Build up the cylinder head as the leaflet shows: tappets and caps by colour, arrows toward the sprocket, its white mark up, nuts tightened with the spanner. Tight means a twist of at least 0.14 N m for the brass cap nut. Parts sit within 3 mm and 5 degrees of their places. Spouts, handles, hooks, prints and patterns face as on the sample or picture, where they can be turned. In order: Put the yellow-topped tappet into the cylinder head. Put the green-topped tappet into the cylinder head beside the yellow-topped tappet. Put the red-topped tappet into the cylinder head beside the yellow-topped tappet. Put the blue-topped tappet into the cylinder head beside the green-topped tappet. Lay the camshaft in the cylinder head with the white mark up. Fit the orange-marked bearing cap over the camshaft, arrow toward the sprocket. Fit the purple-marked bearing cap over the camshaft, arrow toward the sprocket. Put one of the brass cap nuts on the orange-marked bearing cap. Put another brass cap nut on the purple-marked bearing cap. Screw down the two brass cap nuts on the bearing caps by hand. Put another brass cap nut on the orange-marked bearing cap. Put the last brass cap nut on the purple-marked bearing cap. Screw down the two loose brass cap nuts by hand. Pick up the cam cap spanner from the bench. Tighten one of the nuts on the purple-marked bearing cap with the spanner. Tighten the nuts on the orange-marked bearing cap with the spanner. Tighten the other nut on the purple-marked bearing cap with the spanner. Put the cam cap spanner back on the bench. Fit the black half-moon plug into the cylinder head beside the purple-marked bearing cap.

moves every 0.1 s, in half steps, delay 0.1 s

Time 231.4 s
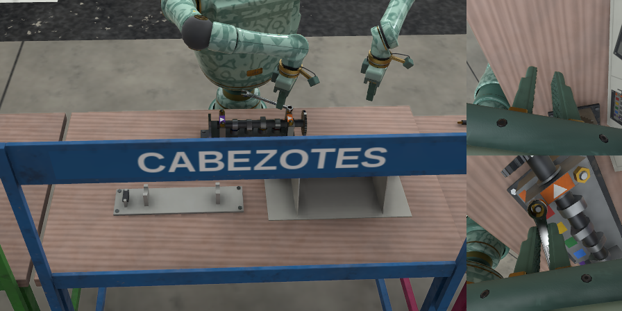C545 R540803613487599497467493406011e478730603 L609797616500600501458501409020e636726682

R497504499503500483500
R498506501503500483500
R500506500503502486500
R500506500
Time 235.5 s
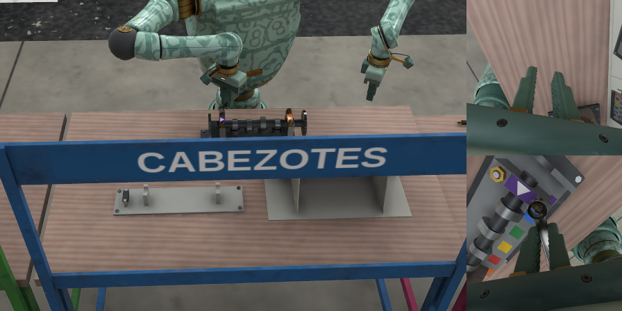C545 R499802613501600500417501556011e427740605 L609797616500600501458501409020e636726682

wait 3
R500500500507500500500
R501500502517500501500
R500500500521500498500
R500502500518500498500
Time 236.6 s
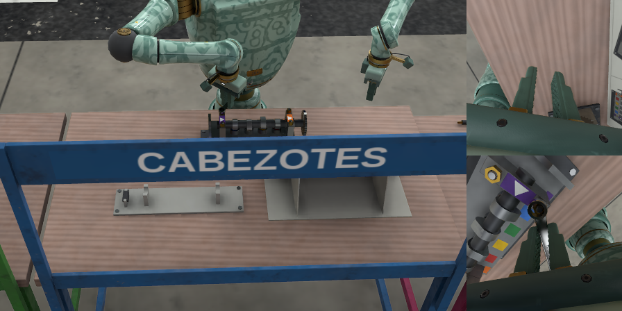C545 R499803613501599513417494555011e426742605 L609797616500600501458501409020e636726682

R501502504496500501500
R499504503487500502500
R499506503481500501500
R498506501483500499500
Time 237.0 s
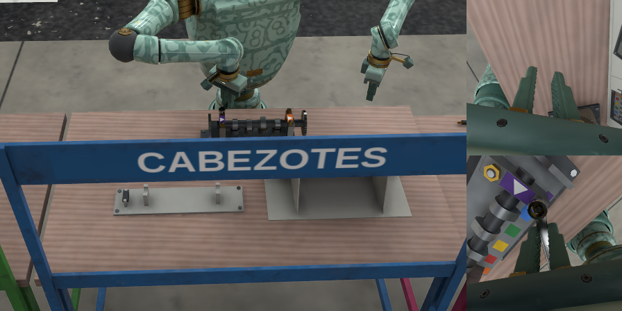C545 R499803614500600509417496555011e427742605 L609797616500600501458501409020e636726682

R500508500490500499500
R500508500
R499506498
hold
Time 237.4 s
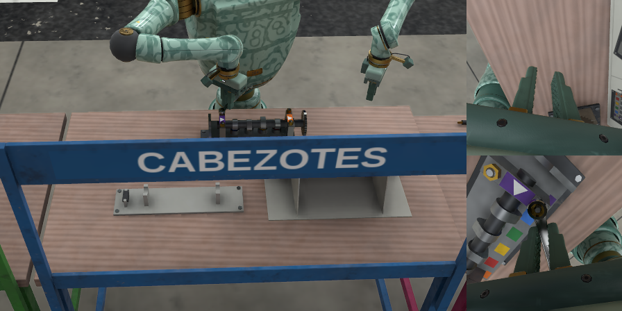C545 R499805614500600500417500556011e427742605 L609797616500600501458501409020e636726682

R499500498
hold
hold
R502500496498514501500
R506500494498530501500
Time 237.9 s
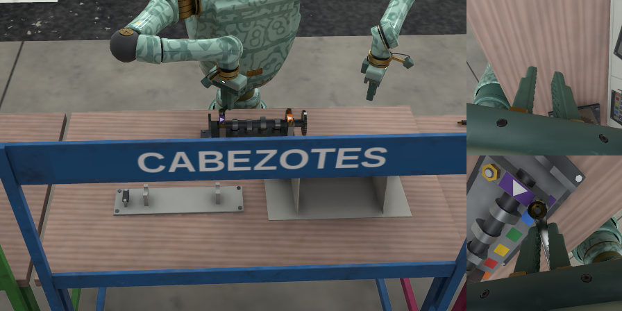C545 R499806614501600500417500556011e427742605 L610797616500600501458500409020e636726682

R507498493500536500500
R507498493500536500500
R504498492500536500500
R504498492500534500500
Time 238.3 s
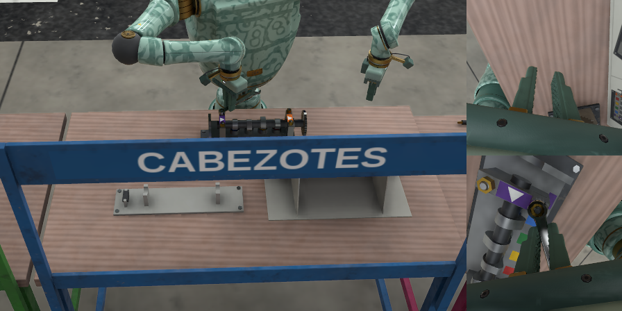C545 R500806613500600500435500576011e429744604 L609797616500600501458501409020e636726682

R504498492500536500500
R504498492498534501500
R501498494498522501500
R501498497500508500500
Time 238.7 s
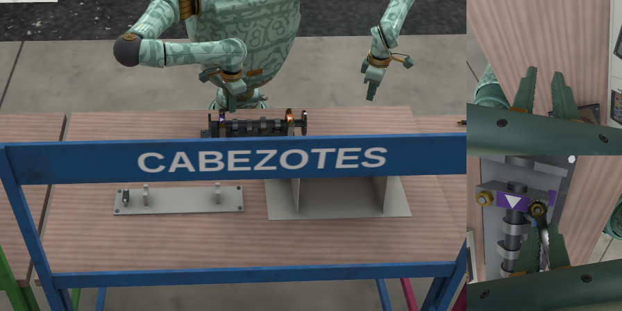C545 R501806611500600500455500589011e430745604 L609797616500600501458501409020e636726682

hold
hold
R502498496500516500500
R503498493500528500500e504498499
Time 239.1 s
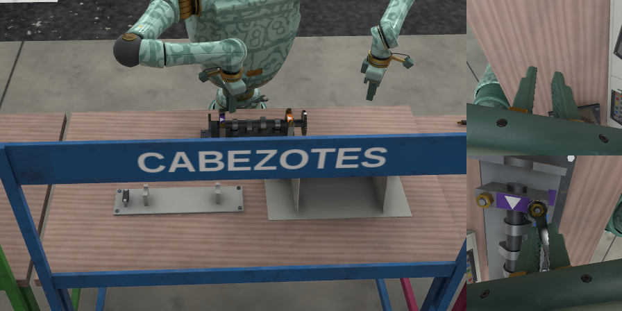C545 R501806611500600500457500590011e430745604 L609797616500600501458500409020e636726682

R501498494500522500500
hold
hold
hold
R498498501501494502500
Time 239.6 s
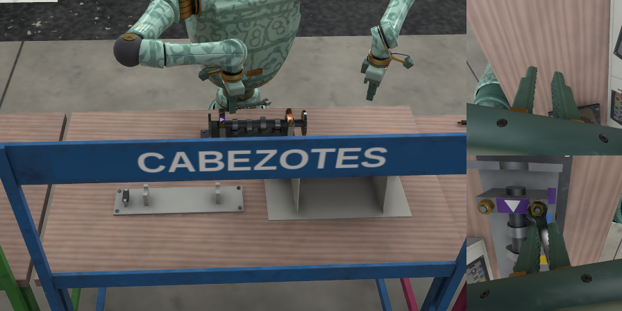C545 R502806610501600500468501595011e430745604 L609797616500600501458501409020e636726682

R499496503501488502500
R499482503500488500500
R496466501499496498500
R482448498499510498500
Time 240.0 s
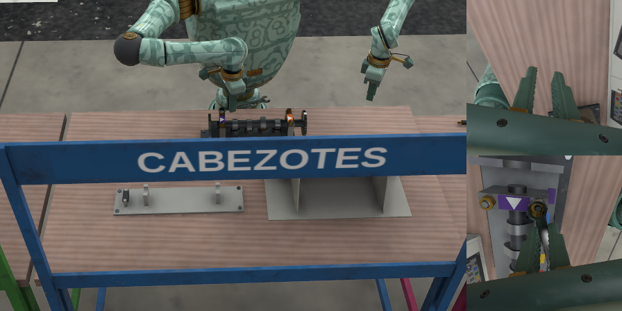C545 R502803610500600500463500593011e430744604 L609797616500600501458501409020e636726682

R459438496500522500500
R421452493501542502500
R390474489501560502500
R372496492501572502500
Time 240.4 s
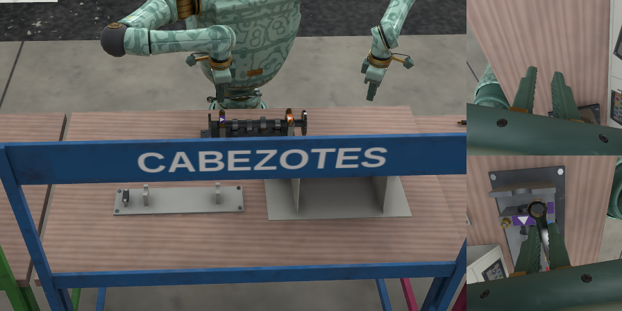C545 R490793609500600500485500599011e420740608 L610797616500600501458500409020e636726682

R365512496501576502500
R364526501501576502500
R367532506499574503500
R369540513501574504500
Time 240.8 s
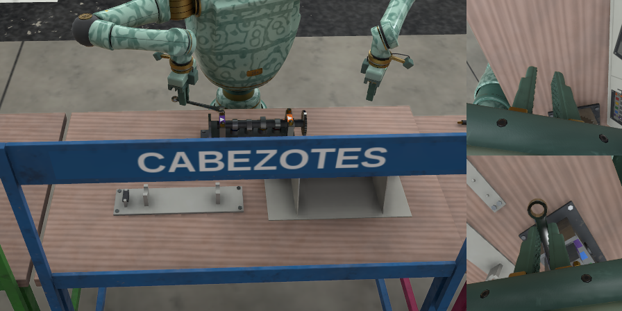C545 R466796608501600500532500595011e396745629 L609797616500600501458500409020e636726682

R372544518502574503500
R373550522501572502500e452528633 Le501500502
R375556525499572503500
R378562530499570503500
